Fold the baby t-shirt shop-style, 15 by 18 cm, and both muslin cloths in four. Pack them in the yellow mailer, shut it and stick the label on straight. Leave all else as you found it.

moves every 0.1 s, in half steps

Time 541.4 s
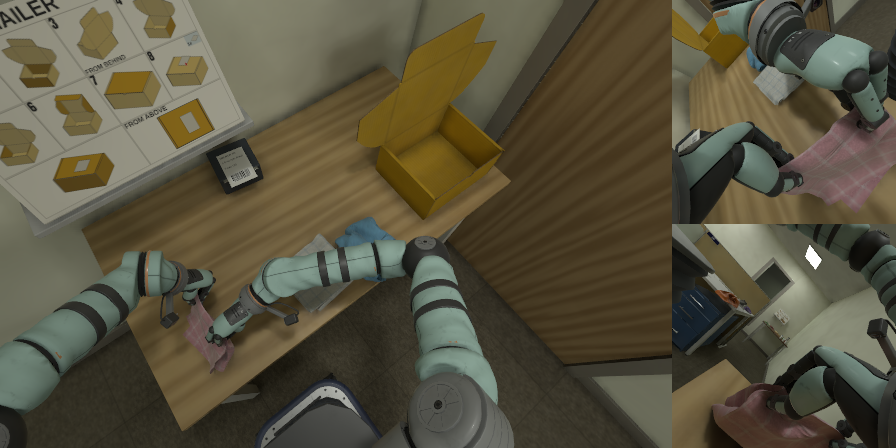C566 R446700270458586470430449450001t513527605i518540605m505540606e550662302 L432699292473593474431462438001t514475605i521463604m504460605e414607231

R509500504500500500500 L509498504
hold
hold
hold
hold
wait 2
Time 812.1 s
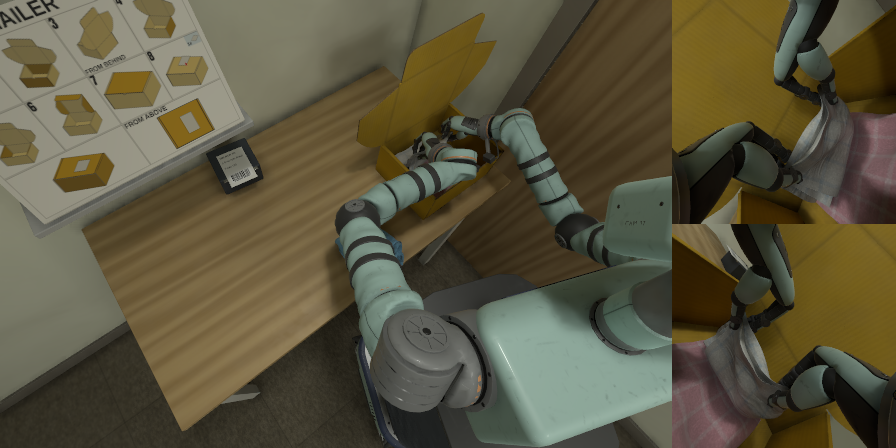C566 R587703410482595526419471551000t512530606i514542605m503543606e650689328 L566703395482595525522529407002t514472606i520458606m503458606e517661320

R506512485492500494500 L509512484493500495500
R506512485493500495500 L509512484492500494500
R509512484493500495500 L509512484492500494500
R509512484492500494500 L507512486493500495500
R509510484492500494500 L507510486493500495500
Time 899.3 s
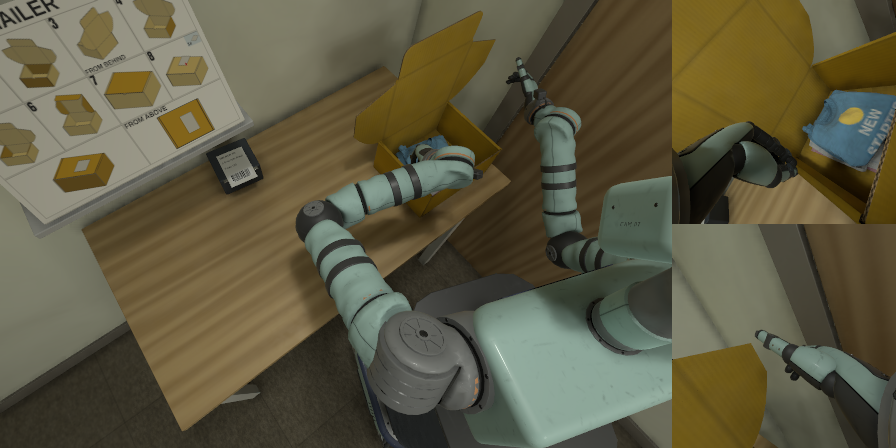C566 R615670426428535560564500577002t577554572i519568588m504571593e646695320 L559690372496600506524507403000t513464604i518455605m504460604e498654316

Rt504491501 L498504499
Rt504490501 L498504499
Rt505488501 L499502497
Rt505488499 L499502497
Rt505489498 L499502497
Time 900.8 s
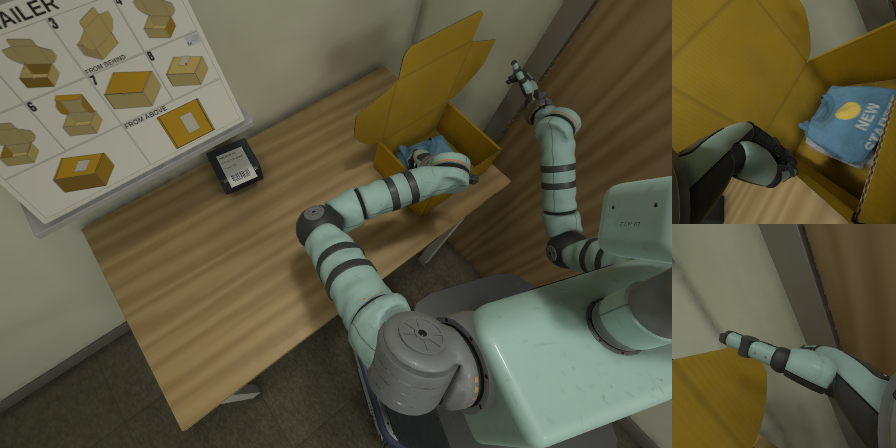C566 R615670426428535560564500577040t592516567i519568588m504571593e646695320 L559694372496600506524507403000t513463604i518455605m504460604e498657315

Rt502490496 L499502497
Rt501492497 L499502497
Rt501493497 L499502497
Rt501491496 L499504497i500503499
Rt501490495 L499504497
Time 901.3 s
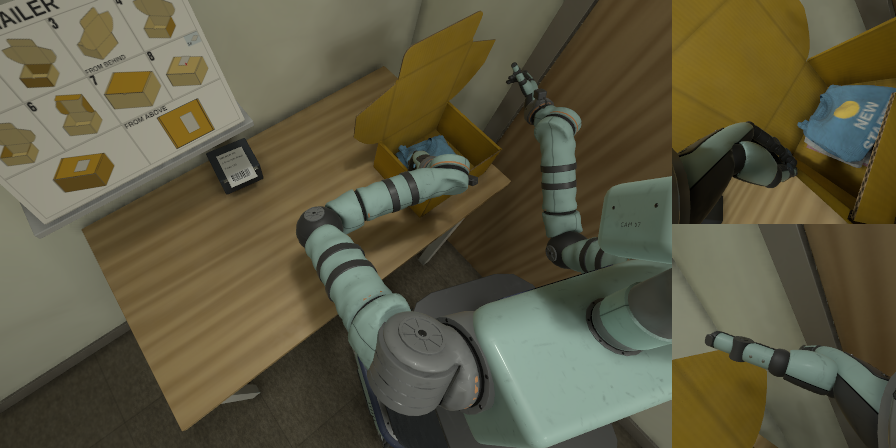C566 R615670426428535560564500577051t593506563i519568588m504571593e646695320 L559695372496600507524507403000t513463604i518455605m504460604e498658315

Rt500490495 L499506497t500495498i499505498m500501499
Lt501492497i499507498m500502499
hold
Rt500498500 Lt501493497
Rt500500501
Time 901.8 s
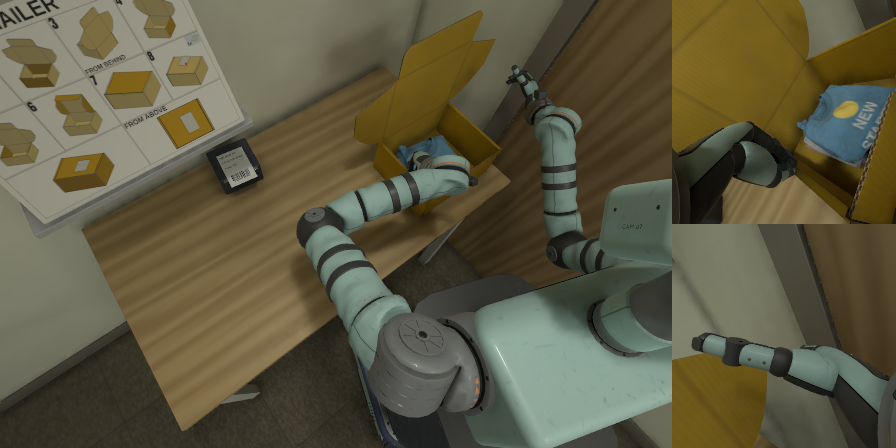C566 R615670426428535560564500577061t593496559i519568588m504571593e646695320 L559696371496600507524507403000t513462603i518456606m503460604e498658315

Lt500494497
Rt500500499
Rt500500499 Li500506497
Lt500494497
Rt500500501 Li500505497
Rt500500502 Li499504498
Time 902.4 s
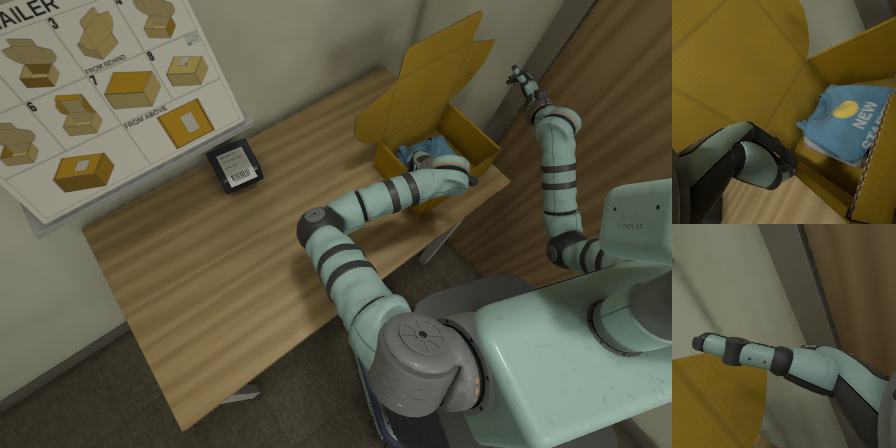C566 R615670426428535560564500577061t593496558i519568588m504571593e646695320 L559696372496600507524507403000t513462602i519457605m503460604e498658315

Rt504510495i499498501m500498502 Lt500495497
Rt504509496
Rt503511498m500498502
Rt501514501i500498501m500498501 Lt500495498
Rt501514501i500498501m500497501
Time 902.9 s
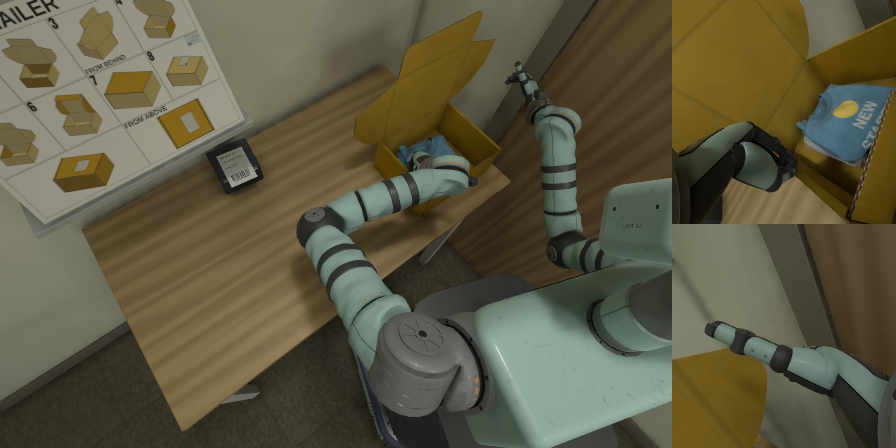C566 R615670426428535560564500577047t597508556i518566589m504569595e646695320 L559696372496600506524507403000t513462602i519456605m503461604e498658315

Rt500514500i500498501m500497501 Li500504499
Rt499513500i500498501m500497501
Rt498513502i500498501m500497501
Rt497512503i500498501m500497501
Rt497512504i500498501
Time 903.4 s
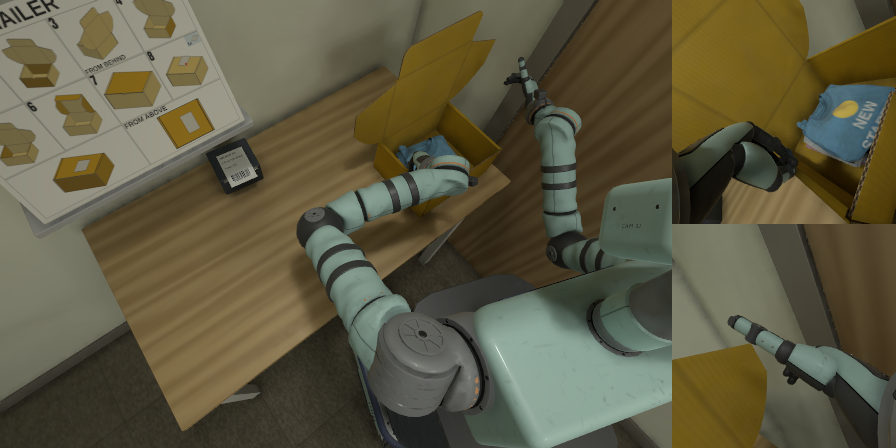C566 R615670426428535560564500577026t596526557i518563590m504565597e646695320 L559696372496600507524507403000t513462602i519457605m503461604e498658315

Rt496511504i500498501m500497501
Rt495511503i500498501 Li499503499
Rt495511503i500498501m500497501
Rt494511503i500498501m500498501
Rt493510502i500498501m500499501
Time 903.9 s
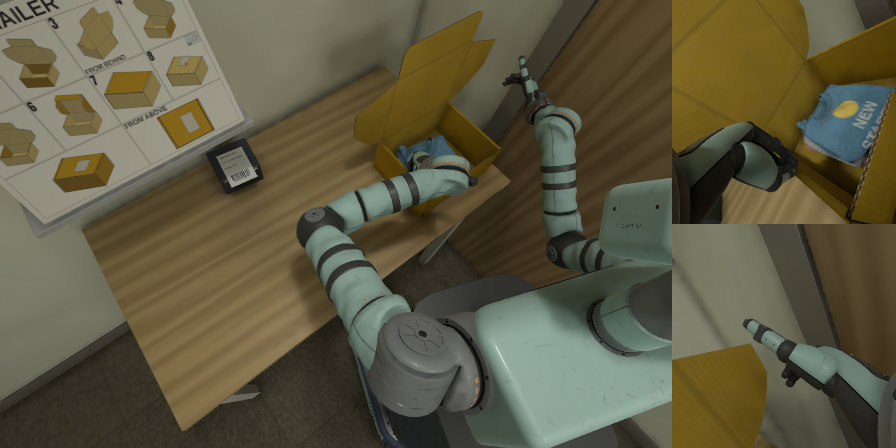C566 R615670426428535560564500577006t590542562i518560592m504561598e646695320 L559696372496600507524507403000t513462602i519456605m503461604e498658315

Rt493510502i500498501m500500501
Rt493510502i500498501m500501501
R497496501t492509502i500498501m500501501
Rt492509501i500498501m500501501
Rt491509501i499497501m500501501
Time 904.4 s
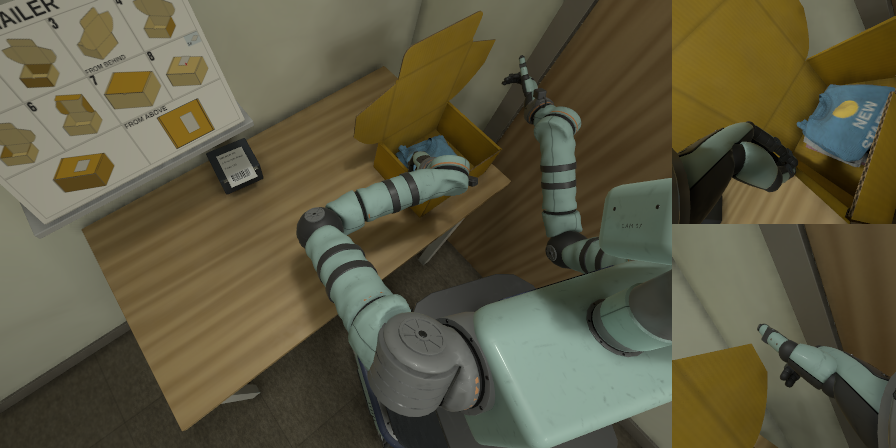C566 R615670426428535560564500577000t579558565i518557594m504561600e646694320 L559696372496600507524507403000t513462602i519456605m503460604e498658315

R501498498t491508501m500501501
R503498502t491508500i500497501m500501501
R505498506502500501500t492506500i500497501m500501501e514496505
R504500508502500504500t494504500m500501501e518496505
R504500508t494503499i500499501m500501501e514496505
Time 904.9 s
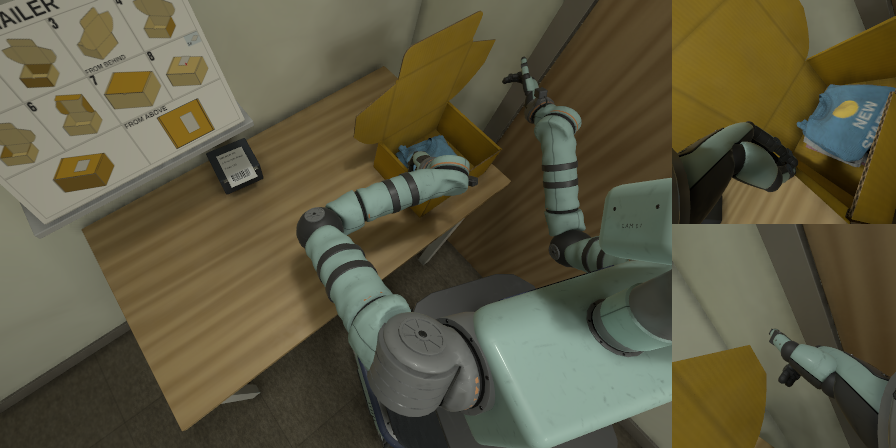C566 R616670427427533560564500577000t567568566i518553595m504563601e648694321 L559696372496600507524507403000t513462602i519456605m503461604e498658314

R505498506502500501500t495503499i500500501m500501501
R504498508503500502500t495503499m500501501
R506500509t494503499i500501501m500501501
R506498509502500501500t494502499i500501501m500501501
R504498508502500501500t495502499i500501501m500501501
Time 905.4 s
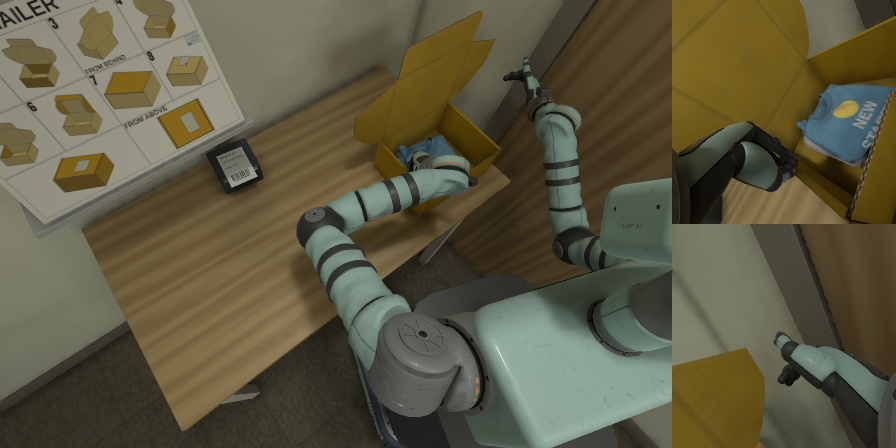C566 R617670430427531560564500577000t559572564i518554597m504565603e650693322 L559696372496600506524507403000t513462602i519456605m503460604e498658314

R504498508503500502500t495502499i500501501m500501501
R504498508t494502499i500501501m500501501
R503498509502502504500i500501501m500501501
R503500509t496500499i500501501m500501501
R503500509502500501500i500501501m500501501
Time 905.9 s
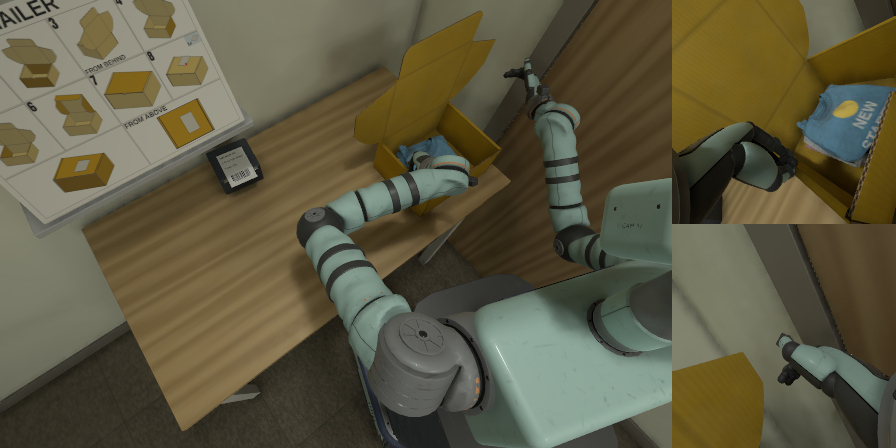C566 R618671433426528562564500577000t552574563i518555598m504566604e650692323 L559696372496600506524507403000t513462602i519456605m503460604e498658314

R502498508503500502500t498500499i500501501m500501501
R502498508t498500499i500501501
R502498508501500503500t497500499i500501501
R500498510502500504500t497500500i500501501
R500500510503500502500t497500500i500501501 Lt499496498
